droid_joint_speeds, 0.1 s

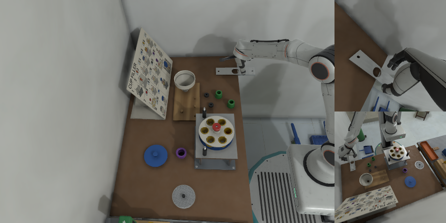R joints 53 29 97 -63 47 55, 364 -582 50, -23 0 -97, 2 -100 0, 68, tips 21 22 177, 33 111 178, 9 111 178, -14 57 94, -30 56 85. Torso joints 376. Base. Camera 596 445 1173, 13 -53 -84, -99 -8 -10

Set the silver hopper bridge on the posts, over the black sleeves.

[0.01, 0.00, 0.00, 0.00, -0.01, 0.00, 0.50, 0.000, 0.000, 0.000, 0.000, 0.000, 0.000, 0.000, 0.000, 0.000, 0.000, 0.000, 0.000, 0.000, 0.000, 0.000, 0.000, 0.000, 0.000, 0.00]
